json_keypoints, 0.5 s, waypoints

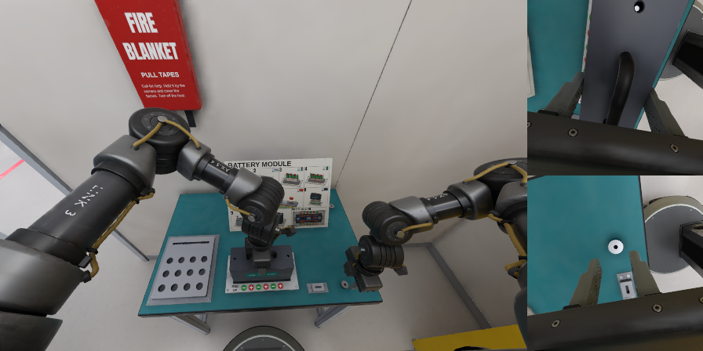R 313 -288 56, 0 0 -100, -100 -2 0, 36. L 365 -3 110, 0 0 -100, -100 -2 0, 72. Base. Head -2 45. Camera 132 -3 710, 71 -2 -70, -3 -100 0
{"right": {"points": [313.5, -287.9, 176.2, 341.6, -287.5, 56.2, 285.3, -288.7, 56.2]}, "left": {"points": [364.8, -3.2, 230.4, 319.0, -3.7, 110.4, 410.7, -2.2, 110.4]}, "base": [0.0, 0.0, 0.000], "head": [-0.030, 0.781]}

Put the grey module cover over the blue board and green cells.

{"right": {"points": [313.2, -287.9, 176.3, 341.3, -287.5, 56.3, 285.0, -288.8, 56.4]}, "left": {"points": [363.6, -3.5, 227.2, 324.1, -4.0, 107.1, 403.7, -2.7, 107.3]}}
